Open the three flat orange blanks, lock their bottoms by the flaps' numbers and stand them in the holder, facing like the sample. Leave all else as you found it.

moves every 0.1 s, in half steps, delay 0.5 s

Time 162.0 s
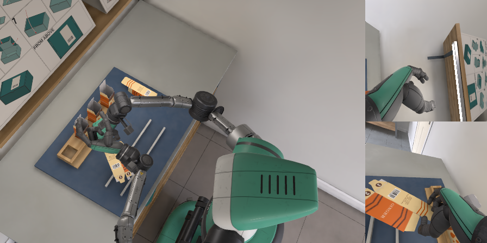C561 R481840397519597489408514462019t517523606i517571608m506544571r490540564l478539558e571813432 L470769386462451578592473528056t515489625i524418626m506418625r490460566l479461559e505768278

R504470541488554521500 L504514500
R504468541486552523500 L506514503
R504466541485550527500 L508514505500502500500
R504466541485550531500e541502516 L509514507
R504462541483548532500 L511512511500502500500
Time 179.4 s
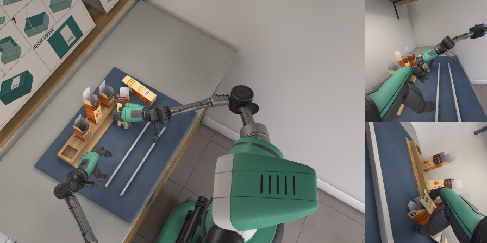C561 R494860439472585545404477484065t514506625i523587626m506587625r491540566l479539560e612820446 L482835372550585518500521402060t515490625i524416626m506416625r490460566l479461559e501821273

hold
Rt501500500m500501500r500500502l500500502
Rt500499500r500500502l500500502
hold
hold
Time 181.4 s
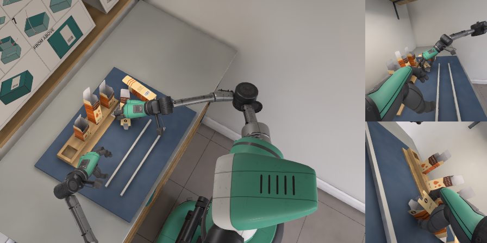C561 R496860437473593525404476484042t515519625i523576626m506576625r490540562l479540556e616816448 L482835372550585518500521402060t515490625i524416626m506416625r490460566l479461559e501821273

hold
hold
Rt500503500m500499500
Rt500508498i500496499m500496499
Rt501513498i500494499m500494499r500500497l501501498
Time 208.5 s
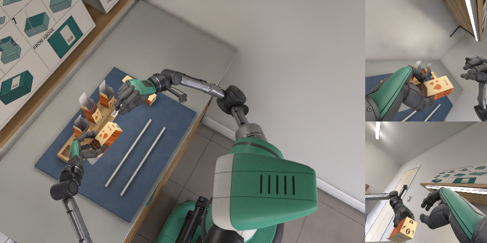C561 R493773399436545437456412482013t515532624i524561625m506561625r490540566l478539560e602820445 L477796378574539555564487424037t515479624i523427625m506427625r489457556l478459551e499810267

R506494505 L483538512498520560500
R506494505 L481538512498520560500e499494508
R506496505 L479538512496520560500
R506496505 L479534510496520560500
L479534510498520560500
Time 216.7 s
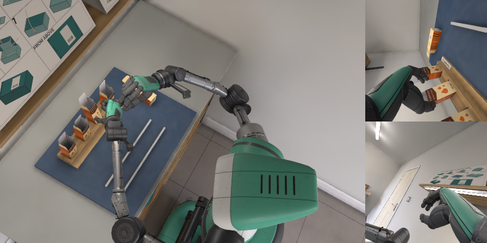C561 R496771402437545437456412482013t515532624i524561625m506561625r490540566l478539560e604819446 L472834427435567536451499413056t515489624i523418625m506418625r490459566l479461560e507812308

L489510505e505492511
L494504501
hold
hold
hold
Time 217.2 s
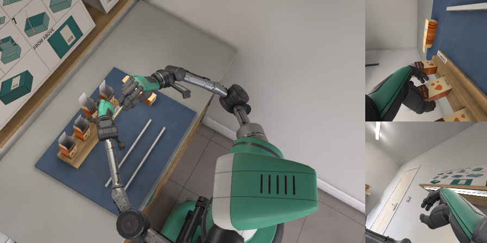C561 R496771402437545437456412482013t515532624i524561625m506561625r490540566l478539560e604819446 L465842431435567536452500412056t515489624i523418625m506418625r490459566l479461560e510812314

hold
L500498502t500497500i500503500m500503500
Lt500491500i500508500m500508500
Lt500498500i500501500m500502500e498492498
Lt500494499i500502500m500502499r500500499l500500499
Lt500499500i500502500m500502500r500501500l500499500
Lt500496500i500505500m500504500l500500501
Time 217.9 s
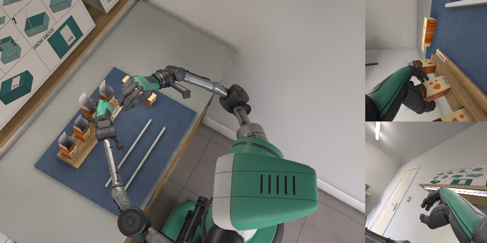C561 R496771402437545437456412482013t515532624i524561625m506561625r490540566l478539560e604819446 L463843431435567536452500412056t515489624i523418625m506418625r490459566l479461560e511811316

Lt500496500i500504500m500504500l500500501
Lt500496500i500504500m500504500
Lt500497500i500501500m500501500l500500499
Lt501492499i500503500m500503500r500499498l500500498
L500498498502500502500t501486497i500505499m500505498r500500497l501500497
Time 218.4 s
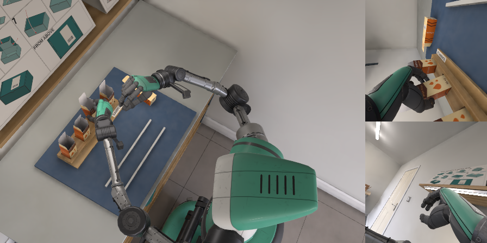C561 R496771402437545437456412482013t515532624i524561625m506561625r490540566l478539560e604819446 L463843431435567536452500412043t515482624i523424625m506424625r490460566l479461559e511810316

L502498498504498504500i499506499r500500497
L506498497507498509500t501486497i499508498m500508498r500500497l501499497
L511500495509500515500r500500497
L513502493510500519500r500500497l500500498
L515506493512500521500r500500497l500500498
L515506493512500523500
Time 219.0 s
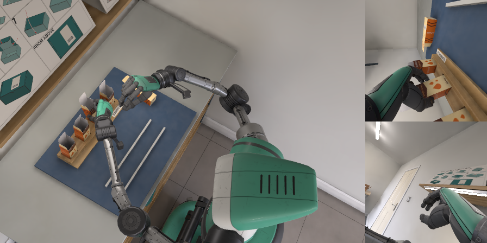C561 R496771402437545437456412482013t515532624i524561625m506561625r490540566l478539560e604819446 L463843431435566536452500412038t515479624i524426625m506426625r490460564l479461558e511810315

L515508493512500521500r500499497l500499498
L513506493510500519500
L507508495507500513500
L502506498m500507498r500499499l500499499
hold
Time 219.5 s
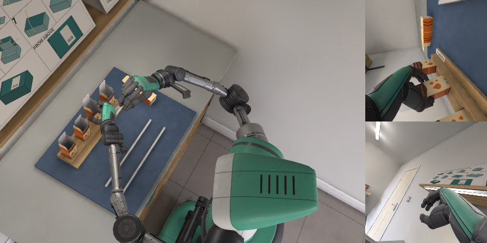C561 R496771402437545437456412482013t515532624i524561625m506561625r490540566l478539560e604819446 L465843430426554540453501412037t515479624i523427625m506427625r490460560l479460554e507813309

hold
Lt500486497r499499499l500500499
hold
hold
Rt500494500i500506500m500506500 Lt500493499i500504500m500504499
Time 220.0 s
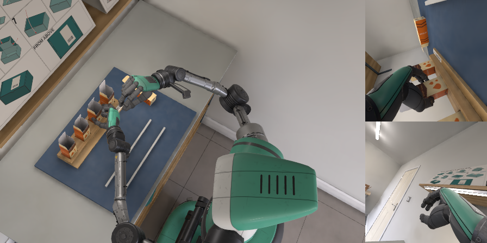C561 R496771402437545437456412482013t515532624i524561625m506561625r490540566l478539560e604819446 L468844429420540544452501412037t515479624i523427625m506427625r490459557l478459552e507821304

Rt500489500i500512500m500512500 Lt501500500i500499500m500501500
Rt500484500i500516500m500516500 Lt500501500m500499500r501500500l500500501
Rt500483500i500517500m500517500 Lt500501500i500498500m500498500
Rt500482500i500517500m500517500 Lt500501500i500498500m500497500
Lt500502500i500497500m500497500
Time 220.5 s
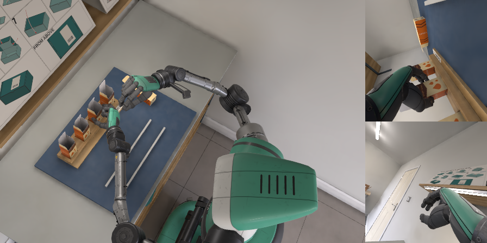C561 R496771402437545437456412482014t515532624i524561625m506561625r490540566l478539560e604819446 L468844429420540544452501412037t515479624i523427625m506427625r490458556l478458551e507821305

Lt500507500i500493500m500493500r500502503l501501502
Lr500502506l501501503
Ll501503504
Ll501501504
Lr499500502l500501504
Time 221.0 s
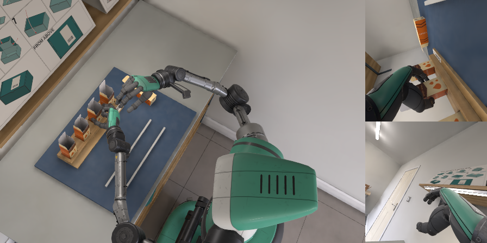C561 R496771402437545437456412482063t514508625i524586625m507586626r490540566l478539560e604819446 L468844429420540544452501412043t515482624i524424625m506424625r491458556l478458552e507821305

Lr499500502l500499503
L511494495r500500502l500500502
L530484483r500500502
L552470467r500500502
L570458447
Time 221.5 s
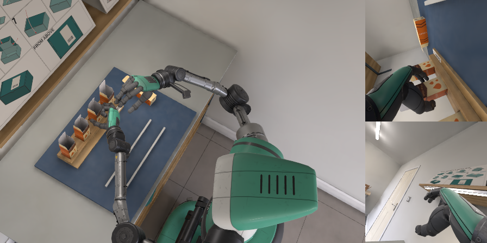C561 R496771402437545437456412482070t514504624i524589625m507589625r490540566l478539560e604819446 L468844429420540544452501412056t515488624i524418625m506418625r490460562l479461557e507821305

L568452427
L546450406
L519454393e478480401
L498458385
L486462384
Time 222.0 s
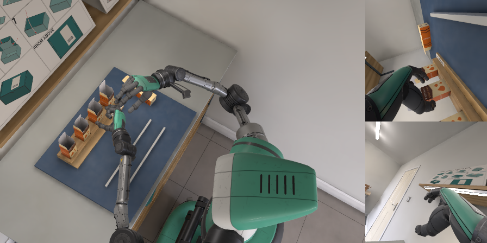C561 R496771402437545437456412482070t514504624i524589625m507589625r490540566l478539560e604819446 L475840425420540544452501412056t515489624i524418625m506418625r490460565l478461559e506823300

L480464383
L479466395
L479472413
L482482438
L488490465
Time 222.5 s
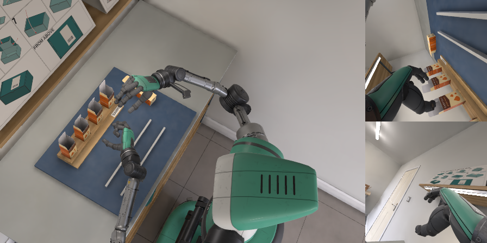C561 R496771402437545437456412482070t514504624i524589625m507589625r490540566l478539560e604818446 L483829399420540544452501412056t515489624i524418625m506418625r490460566l478461559e501821277

L494496483
hold
hold
L500498500
hold
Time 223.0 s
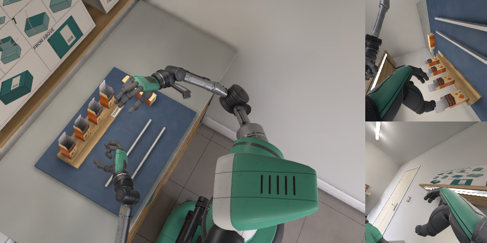C561 R496771402437545437456412482070t514504624i524589625m507589625r490540566l478539560e604819446 L478822376420540544452501412056t515489624i524418625m506418625r490460566l478461559e503814253

hold
hold
hold
hold
hold
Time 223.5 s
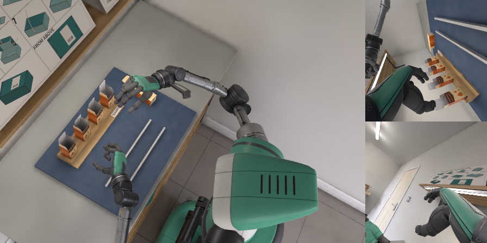C561 R496771402437545437456412482070t514504624i524589625m507589625r490540566l478539560e604819446 L478822375420540544452501412056t515489624i524418625m506418625r490460566l478461559e504814251

hold
hold
hold
hold
hold
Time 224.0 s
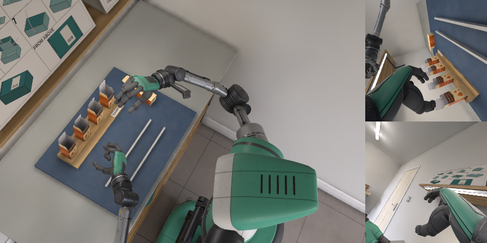C561 R496771402437545437456412482070t514504624i524589625m507589625r490540566l478539560e604819446 L478822375420540544452501412056t515489624i524418625m506418625r490460566l478461559e504814251

done
